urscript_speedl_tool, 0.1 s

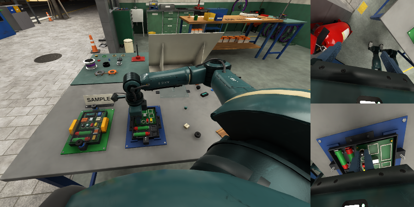R -80 439 343, 1 100 0, -10 0 99, 12. L -568 242 -16, 0 100 0, 80 0 60, 110. Base. Head -37 44. Camera 480, 0 69 72, 100 0 0

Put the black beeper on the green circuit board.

speedl(in_tool([0.001, 0.000, 0.041, 0.00, 0.00, 0.00]), a=5) # right
rq_move(255) # right
speedl(in_tool([0.000, 0.000, 0.000, 0.00, 0.00, 0.00]), a=5) # left
rq_move(0) # left
set_base([0.000, 0.000, 0.00])
set_head([0.00, 0.00])
